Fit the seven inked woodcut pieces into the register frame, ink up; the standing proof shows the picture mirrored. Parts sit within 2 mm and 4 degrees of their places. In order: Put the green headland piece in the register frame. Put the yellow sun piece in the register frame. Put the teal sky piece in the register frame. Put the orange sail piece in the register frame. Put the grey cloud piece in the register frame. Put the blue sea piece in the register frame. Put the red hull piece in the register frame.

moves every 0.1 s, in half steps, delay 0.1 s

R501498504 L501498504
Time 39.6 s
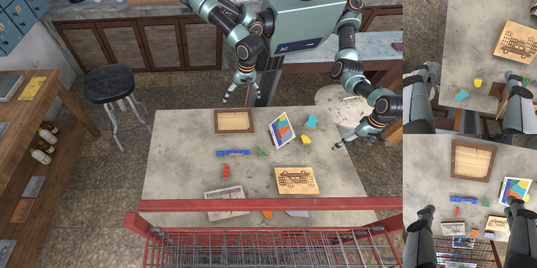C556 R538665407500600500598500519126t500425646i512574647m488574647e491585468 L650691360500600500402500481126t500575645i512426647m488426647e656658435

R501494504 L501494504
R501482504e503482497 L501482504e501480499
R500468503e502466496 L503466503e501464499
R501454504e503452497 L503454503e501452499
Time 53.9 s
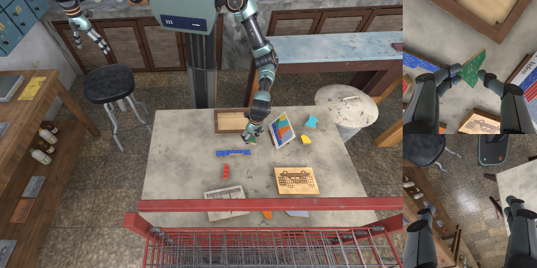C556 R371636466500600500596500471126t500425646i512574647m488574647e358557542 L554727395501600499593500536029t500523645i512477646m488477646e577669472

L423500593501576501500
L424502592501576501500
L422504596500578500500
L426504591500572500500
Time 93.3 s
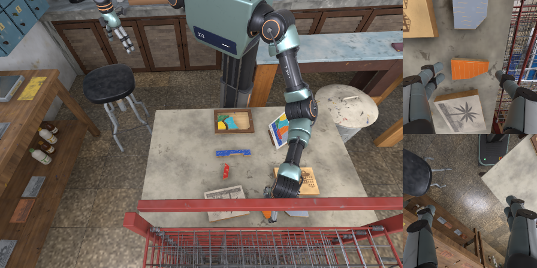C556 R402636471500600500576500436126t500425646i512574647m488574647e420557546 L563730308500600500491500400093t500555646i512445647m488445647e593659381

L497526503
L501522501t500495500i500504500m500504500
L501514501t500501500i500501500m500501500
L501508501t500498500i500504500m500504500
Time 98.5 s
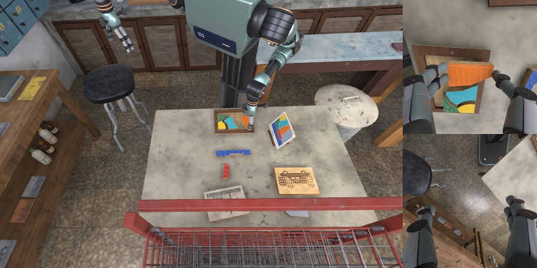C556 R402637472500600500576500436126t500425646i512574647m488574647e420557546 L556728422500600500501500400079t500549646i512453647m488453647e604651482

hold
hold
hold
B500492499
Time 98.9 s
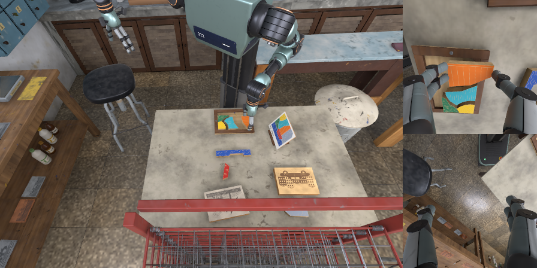C556 R402636472500600500576500436126t500425646i512574647m488574647e420557546 L556728422500600500501500400079t500549646i512453647m488453647e605651482

B501480497
L497498503 B501473497
B501476497
hold
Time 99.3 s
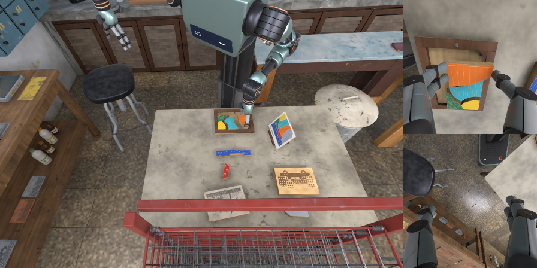C556 R397636477500600500576500435126t500425646i512574647m488574647e415556550 L550728426499600500500500400079t500549646i512453647m488453647e599651485

hold
hold
hold
hold
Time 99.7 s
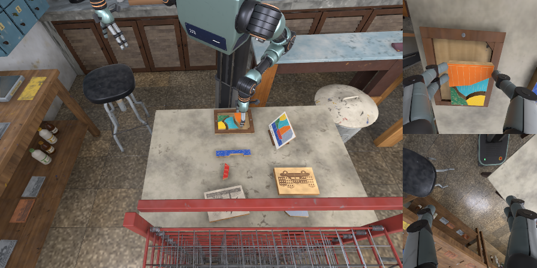C556 R395636479500600500576500435126t500425646i512574647m488574647e414555552 L547728427500600500500500400079t500549646i512453647m488453647e598651486

hold
hold
hold
hold
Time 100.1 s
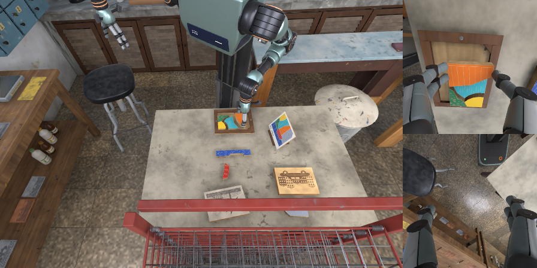C556 R394637479500600500576500435126t500425646i512574647m488574647e413557553 L547728427500600500500500400079t500549646i512453647m488453647e597651487

hold
L506504495
L500508494
L496508498
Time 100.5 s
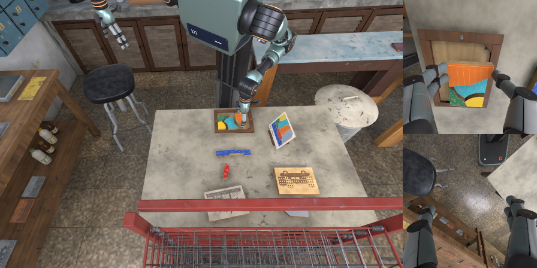C556 R395636478500600500576500435126t500425646i512574647m488574647e413556553 L548728427500600500500500400079t500549646i512453647m488453647e597651487

hold
L499500501
hold
hold
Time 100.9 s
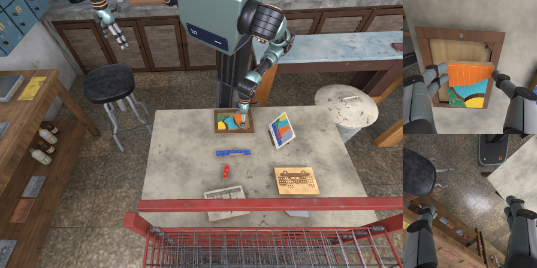C556 R394637479500600500576500435126t500425646i512574647m488574647e413557553 L547729427500600500500500400079t500549646i512453647m488453647e596652487

L504500499
L503500500
hold
hold
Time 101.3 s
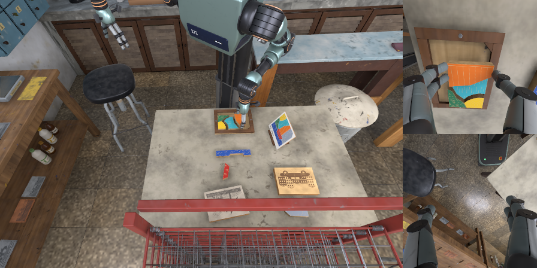C556 R395636478500600500576500435126t500425646i512574647m488574647e413557553 L547729427500600500500500400079t500549646i512453647m488453647e596652487

L497500503
hold
L500500503
L501506501
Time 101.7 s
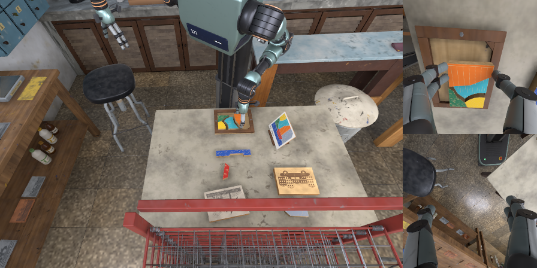C556 R394637479500600500576500435126t500425646i512574647m488574647e413557553 L546730427500600500500500400079t500549646i512453647m488453647e594652488

L501514499
L499520496
L497518497
L493514498
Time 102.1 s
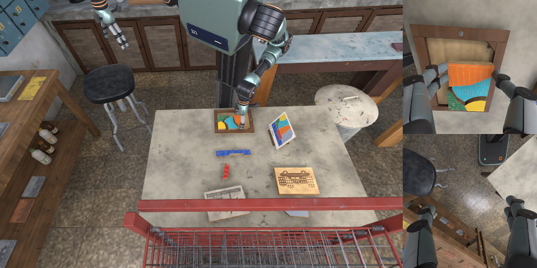C556 R395636479500600500576500435126t500425646i512574647m488574647e413557553 L546733427500600500500500400079t500549646i512453647m488453647e593653488

L487508498
L486504496
L487500498
L490500498
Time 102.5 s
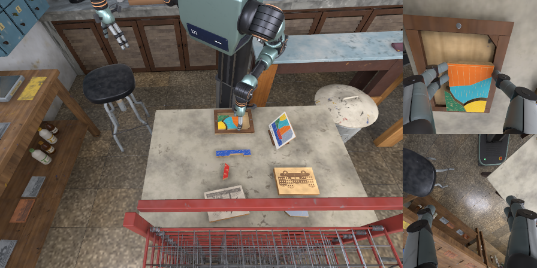C556 R394637479500600500576500435126t500425646i512574647m488574647e413557553 L543734427500600500500500400079t500549646i512453647m488453647e589655489

L494500500
L499500499
hold
hold
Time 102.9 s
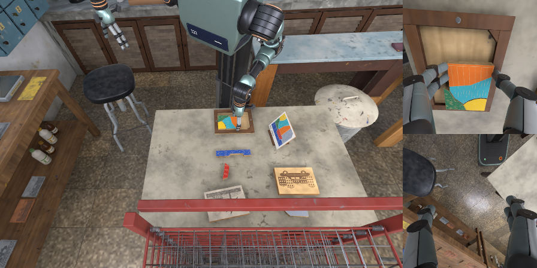C556 R394637479500600500576500435126t500425646i512574647m488574647e413557553 L542735427500600500500500400079t500549646i512453647m488453647e586656490

hold
Lt500496500i500503500m500503500
Lt500499500i500500501m500500501
Lt500502500i500498500m500498500
Lt500503500i500497500m500497500
Lt500504500i500497500m500497500
Li500497500m500497500
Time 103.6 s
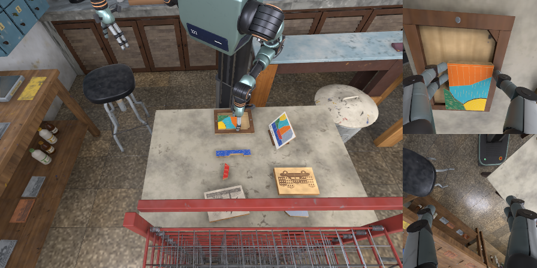C556 R394637479500600500576500435126t500425646i512574647m488574647e413557553 L542735427500600500500500400083t500551646i512451647m488451647e586656489

Lt500501500
hold
L503494500
L503482500
L502474493
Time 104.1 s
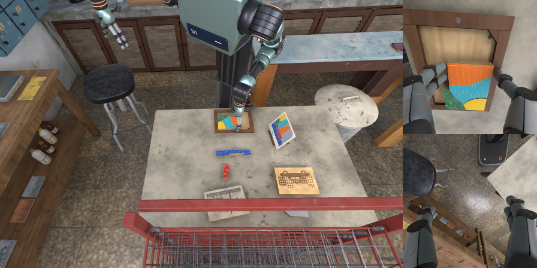C556 R394637479500600500576500435126t500425646i512574647m488574647e413557553 L542734427500600500500500400088t500553646i512449647m488449647e586656490

L501474483499496501500
L505478461497488503500t500508500i500492500m500492500
L509482435496480504500t500510500i500489500m500489500
L514490417496476504500
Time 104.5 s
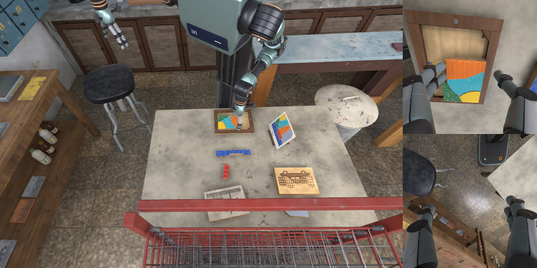C556 R394637479500600500576500435126t500425646i512574647m488574647e413557553 L542729423499600499504499400092t500555646i512447647m488447647e591658485

L519496413497476503500
L520496415497474500500
L522496413497474500500
L526496412499472501500
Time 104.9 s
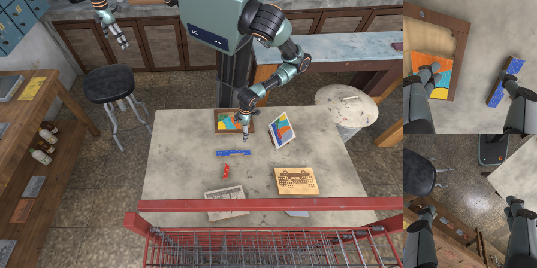C556 R395636478500600500576500435126t500425646i512574647m488574647e413557553 L545727404498600495522496403108t500563646i512438647m488438647e610661453

L529496410499472501500
L535494407500470500500
L542496406503468500500
L548496398503466500500
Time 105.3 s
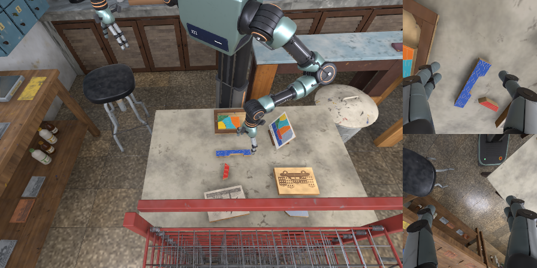C556 R395637478500600500576500435126t500425646i512574647m488574647e413557553 L550727385499600494542495409109t500563646i512438647m488438647e621649420

L554496393504464502500
L558494394504464502500
L561494394506462500500
L565494396506462500500
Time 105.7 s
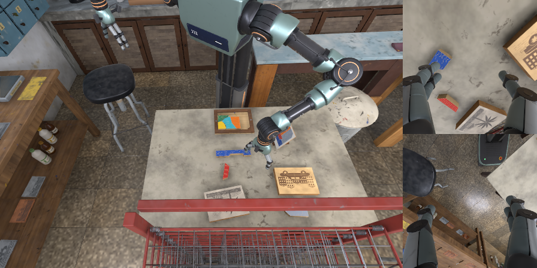C556 R395636478500600500576500435126t500425646i512574647m488574647e413557553 L561726361500600498565498424109t500563646i512438647m488438647e621627395

L568496399506462500500
L571498399504460502500
L572500398503458500500
L572502401501456499500
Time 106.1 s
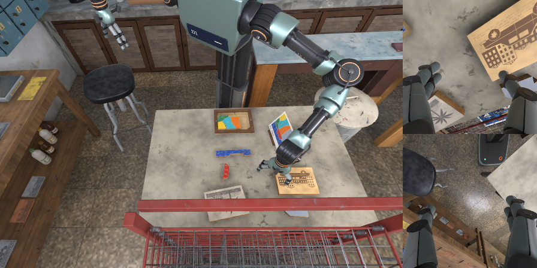C556 R395636478500600500576500435126t500425646i512574647m488574647e413557553 L575726338499600502584502446109t500563646i512438647m488438647e618628391

L572504401500452497500
L564506410497454497500
L551508428496460496500
L538508450495470494500
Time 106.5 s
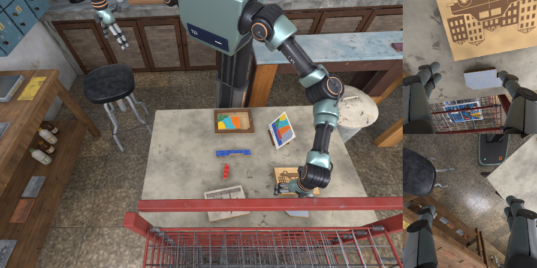C556 R395636478500600500576500435126t500425646i512574647m488574647e413557553 L589726316498600503597503478109t500563646i512438647m488438647e607642388

L524506467495480497500
L514502485495488497500
hold
L501498501499500499500
